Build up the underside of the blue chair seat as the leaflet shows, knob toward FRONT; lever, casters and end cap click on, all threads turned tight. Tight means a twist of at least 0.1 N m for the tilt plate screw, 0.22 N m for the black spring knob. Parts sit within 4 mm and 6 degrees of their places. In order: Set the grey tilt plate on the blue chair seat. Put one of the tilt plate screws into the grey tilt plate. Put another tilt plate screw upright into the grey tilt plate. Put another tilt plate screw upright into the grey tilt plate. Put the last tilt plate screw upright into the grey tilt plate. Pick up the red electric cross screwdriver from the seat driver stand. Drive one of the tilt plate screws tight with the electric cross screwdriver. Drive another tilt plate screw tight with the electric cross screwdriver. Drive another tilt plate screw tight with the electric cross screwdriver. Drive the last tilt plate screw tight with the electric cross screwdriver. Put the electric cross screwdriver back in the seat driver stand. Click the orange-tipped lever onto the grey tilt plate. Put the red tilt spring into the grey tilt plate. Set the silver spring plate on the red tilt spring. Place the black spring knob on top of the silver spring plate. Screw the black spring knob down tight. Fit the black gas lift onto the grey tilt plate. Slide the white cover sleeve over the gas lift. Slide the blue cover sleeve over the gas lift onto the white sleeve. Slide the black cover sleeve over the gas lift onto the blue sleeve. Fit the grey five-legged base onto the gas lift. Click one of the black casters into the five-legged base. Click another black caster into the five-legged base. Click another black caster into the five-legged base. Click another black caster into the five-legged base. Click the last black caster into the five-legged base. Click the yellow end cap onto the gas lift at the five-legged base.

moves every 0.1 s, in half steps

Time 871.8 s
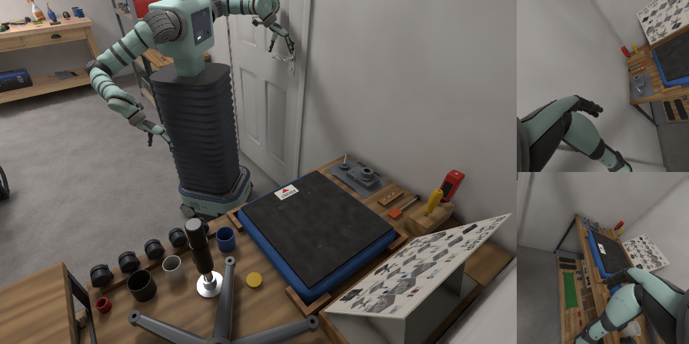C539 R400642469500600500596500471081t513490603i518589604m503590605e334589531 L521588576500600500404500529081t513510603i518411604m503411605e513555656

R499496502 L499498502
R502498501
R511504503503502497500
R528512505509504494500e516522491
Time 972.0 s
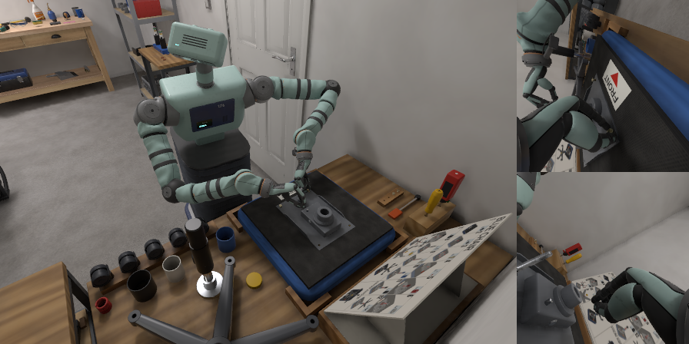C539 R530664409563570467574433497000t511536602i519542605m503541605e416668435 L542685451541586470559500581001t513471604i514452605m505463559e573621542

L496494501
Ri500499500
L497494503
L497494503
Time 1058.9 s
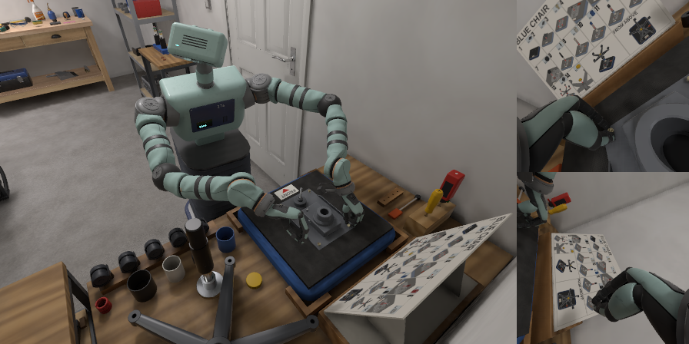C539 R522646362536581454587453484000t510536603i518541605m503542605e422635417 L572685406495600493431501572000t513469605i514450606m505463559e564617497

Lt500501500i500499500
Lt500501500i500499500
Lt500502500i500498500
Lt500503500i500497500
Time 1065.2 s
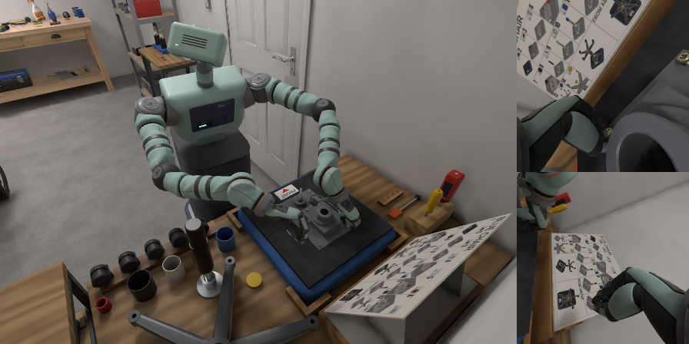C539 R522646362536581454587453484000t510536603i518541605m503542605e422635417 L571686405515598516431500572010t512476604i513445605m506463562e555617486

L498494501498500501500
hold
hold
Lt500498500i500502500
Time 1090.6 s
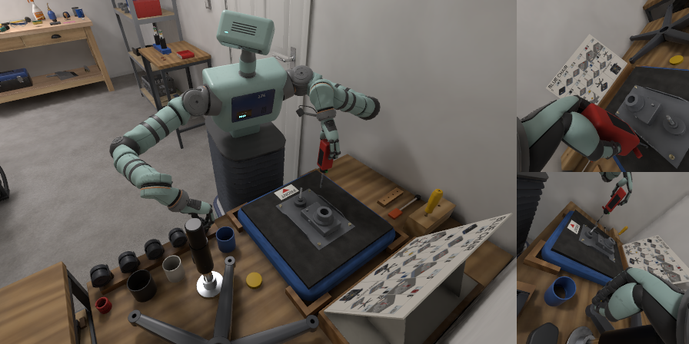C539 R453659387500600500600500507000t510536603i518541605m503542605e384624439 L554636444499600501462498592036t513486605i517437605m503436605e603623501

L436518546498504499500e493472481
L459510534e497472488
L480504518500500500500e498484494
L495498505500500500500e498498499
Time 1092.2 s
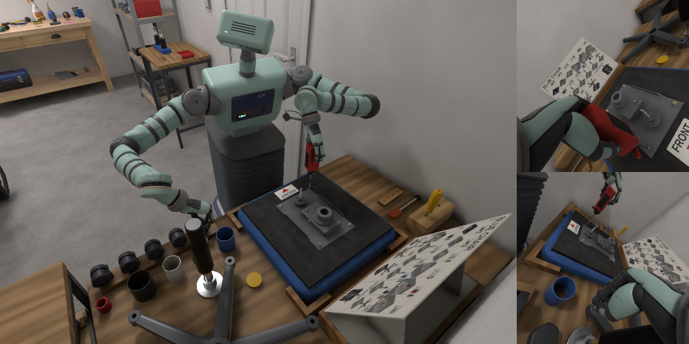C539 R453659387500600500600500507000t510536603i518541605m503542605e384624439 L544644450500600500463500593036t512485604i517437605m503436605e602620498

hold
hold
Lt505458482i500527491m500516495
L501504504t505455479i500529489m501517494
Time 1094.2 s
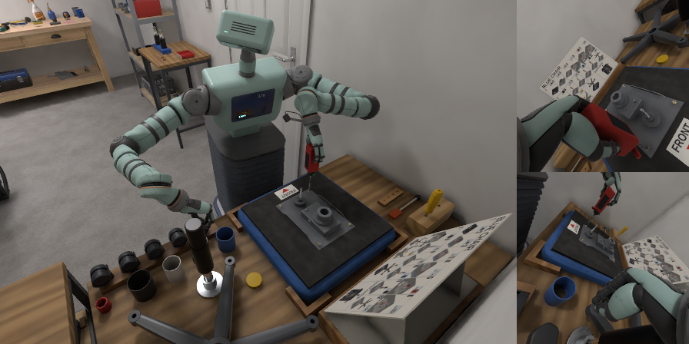C539 R453659387500600500600500507000t510536603i518541605m503542605e384624438 L544645450500600500463500593036t512485604i517438605m504437605e602621499

L501506502
hold
L501506504
hold
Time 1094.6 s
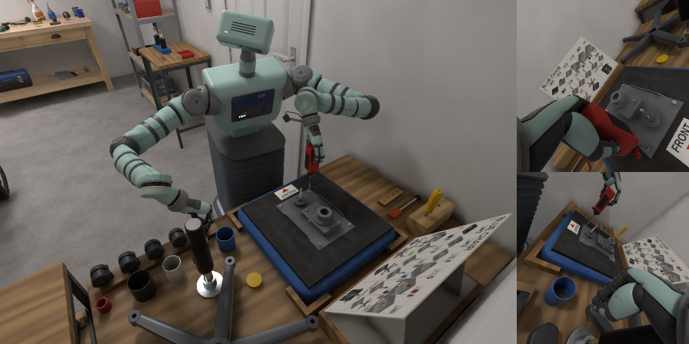C539 R453659387500600500600500507000t510536603i518541605m503542605e384624439 L544645450500600500463500593036t512485604i517438605m504437605e602622499

L501506504
hold
L501508502
hold
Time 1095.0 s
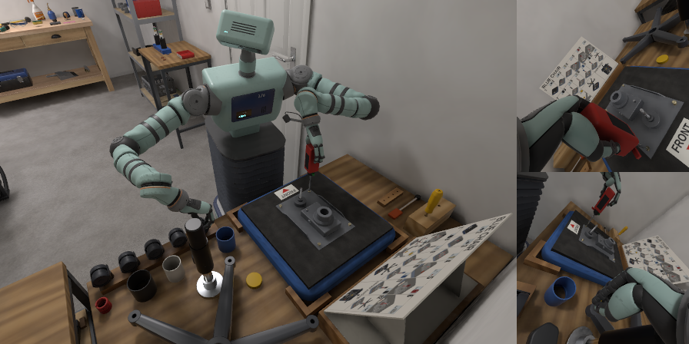C539 R453659387500600500600500507000t510536603i518541605m503542605e384624439 L544645450500600500463500593036t512485604i517438605m504437605e602622499

L501506504
hold
hold
L501508504
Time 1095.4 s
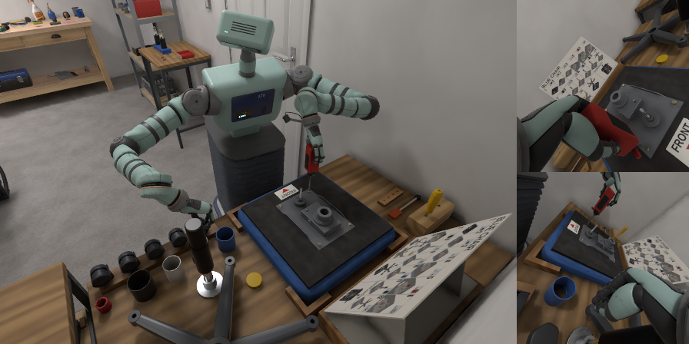C539 R453659387500600500600500507000t510536603i518541605m503542605e384624438 L544645450500600500463500593036t512485604i517438605m504437605e602622499

hold
L501506504
hold
hold
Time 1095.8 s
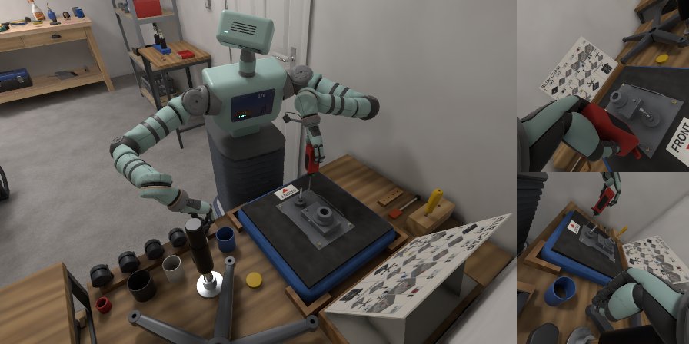C539 R453659387500600500600500507000t510536603i518541605m503542605e384624438 L544645450500600500463500593036t512485604i517438605m504437605e602622499

L501506502
hold
L501508504
Lt504453477m500518494
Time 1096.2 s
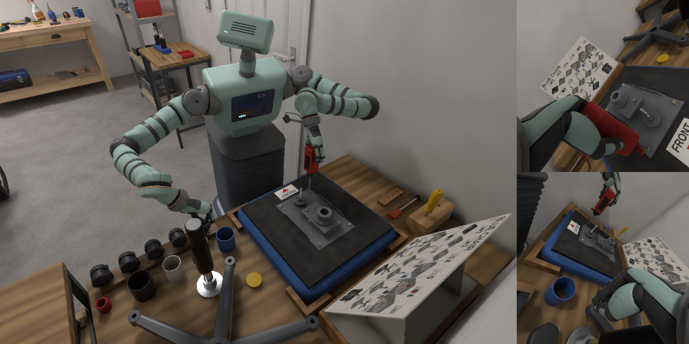C539 R453659387500600500600500507000t510536603i518541605m503542605e384624438 L544646450500600500463500593034t520485604i515437605m503439605e602622499

Lm501515495
Lt491454477i502533487m501512496
hold
Lt486455477m502511496
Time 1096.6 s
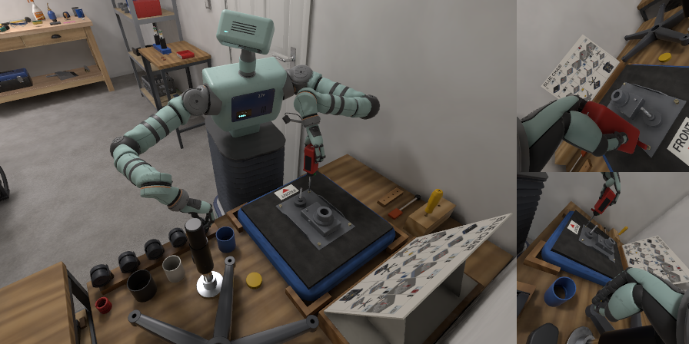C539 R453659387500600500600500507000t510536603i518541605m503542605e384624438 L544646450501600500461501592031t529483603i515437605m502443604e602621499

hold
Lt484455477
hold
hold
L497508503
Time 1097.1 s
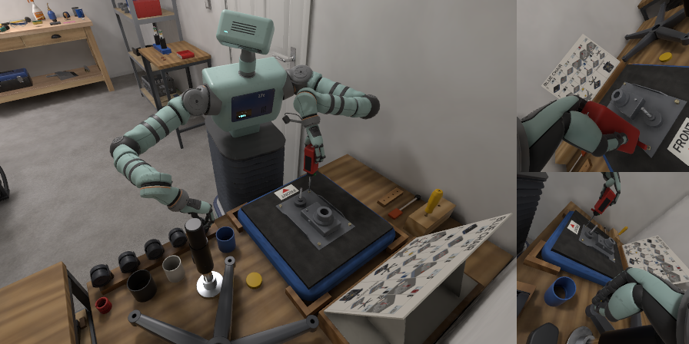C539 R453659387500600500600500507000t510536603i518541605m503542605e384624438 L544646450501600500460501592031t528483604i515437605m502442604e602621498

hold
hold
L497502503501494502500t483456478i502532488m502511496
L497498503501480502500t481459482i502529490m502510497
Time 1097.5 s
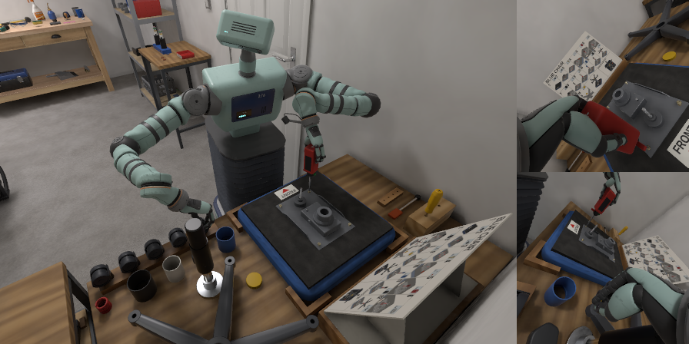C539 R453659387500600500600500507000t510536603i518541605m503542605e384624438 L544646450501600500455500589032t525483604i514437605m502441605e602619497

L497496503501476502500t481462484i503528491m502510497e494444485
L499494502500476500500t482463485i502527492m503510497e492434486
L499492504500474500500t482464485i500524493m502510497e490436486
L499490504500474500500t483464486i499522494m501510497e486438487
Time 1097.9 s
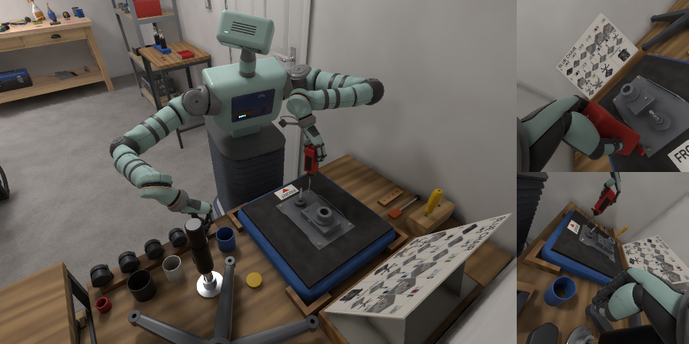C539 R453659387500600500600500507000t510536603i518541605m503542605e384624439 L544645450501600500435500576035t517485605i519437606m504438606e599603493

L501488504500476500500t486466486i500523493e483442490
L501486504498480501500t488466487e484446494
L499484504499486502500t490467488i499522494e485454498
L499484504501490502500t491468488i499521494e487464499
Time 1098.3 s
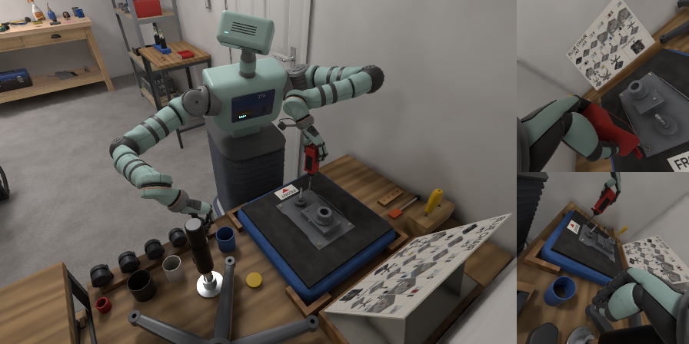C539 R453659387500600500600500507000t510536603i518541605m503542605e383623439 L544645450500600501423500564036t511485605i520437606m504436606e595590491

L499484504500492500500t504467489i497522493m499514495e488462501
L499484504500492500500e485450504
L499484504500492500500t505467489e478442504
L499494504500490500500e478450504
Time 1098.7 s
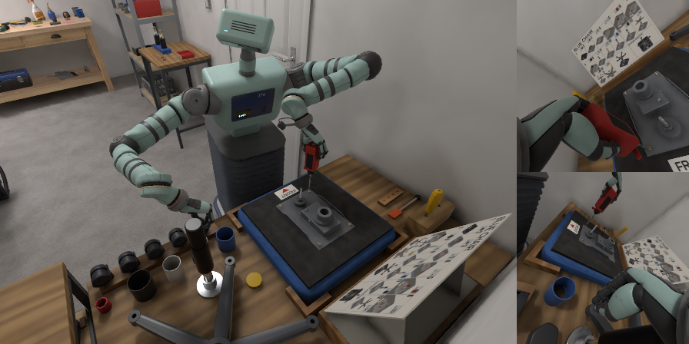C539 R453659387500600500600500507000t510536603i518541605m503542605e384623439 L544643450500600501419500559036t512486605i517438605m503437606e590578491

Le484472500
L502500501501498502500
Lt501467489i501521494m501512496
L502496506500500500500
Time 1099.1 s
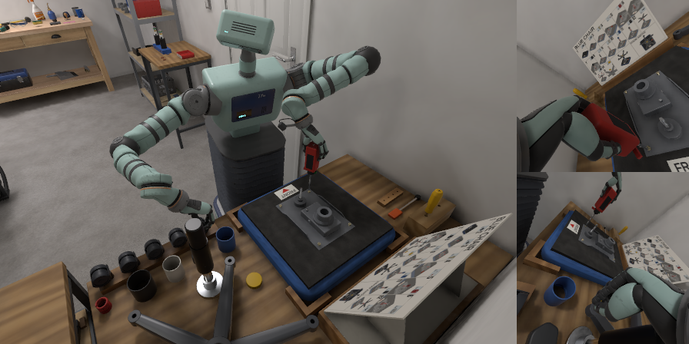C539 R453659387500600500600500507000t510536603i518541605m503542605e384623439 L544644450500600501417499556036t513486605i517438605m503437606e588574492

L501492504
L501488502
L501482502
L501474502
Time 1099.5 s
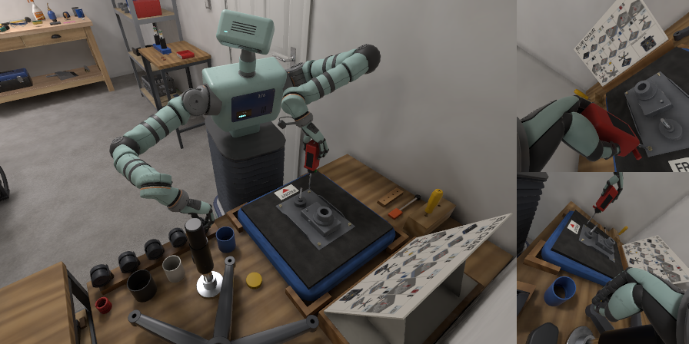C539 R453659387500600500600500507000t510536603i518541605m503542605e384623439 L544641450500600501418500557036t511486605i518438605m504436606e588573492

L498468501
L490464492502510501500
L480466480505520503500
L464478481505528505500
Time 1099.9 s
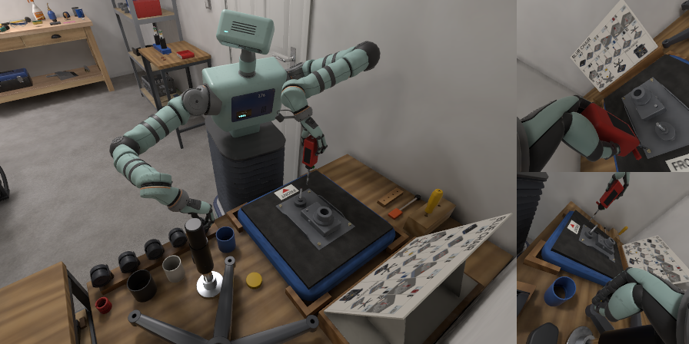C539 R453659387500600500600500507000t510536603i518541605m503542605e384623439 L540635447499600503424497565036t511486605i518438605m504436606e588571493

L450490484503534505500
L449498487501538504500
L453504486499538504500
L459508480497538505500e502552477
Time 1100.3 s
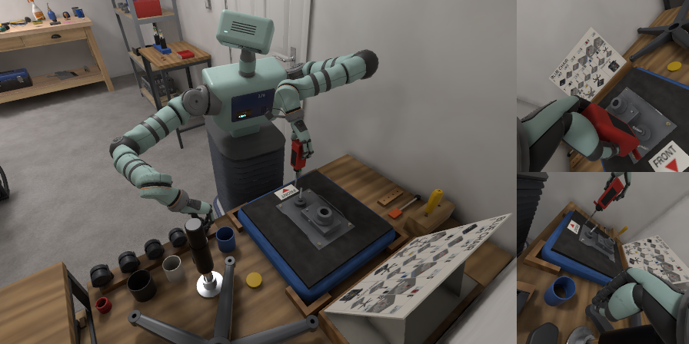C539 R453659387500600500600500507000t510536603i518541605m503542605e384623439 L530635444497600505442494581036t511486605i518438605m504436606e586576489

L461510471497538503500t502468489e501560473
L454514461496536501500
L446518452494536502500
L449514458494530502500
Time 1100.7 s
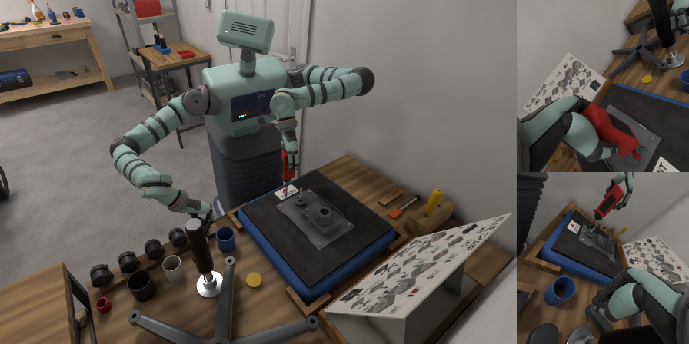C539 R453659387500600500600500507000t510536603i518541605m503542605e384623439 L519640433498600503470496595036t510486604i518438605m504436606e583588481

L461510469496520501500
L479502485
hold
hold
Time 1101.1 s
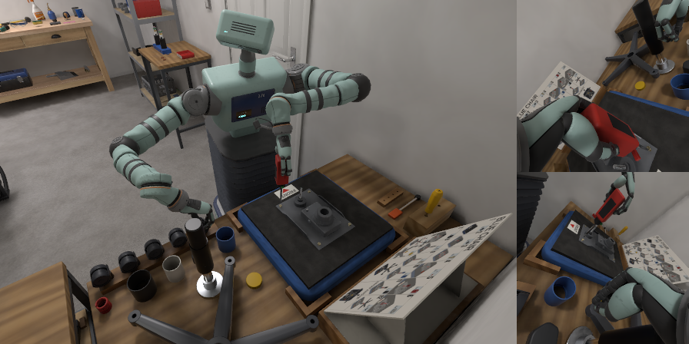C539 R453659387500600500600500507000t510536603i518541605m503542605e384623439 L515641430498600503476497597036t509486604i519438605m504436606e580592478

hold
L501496502
hold
L502498501500502500500
hold
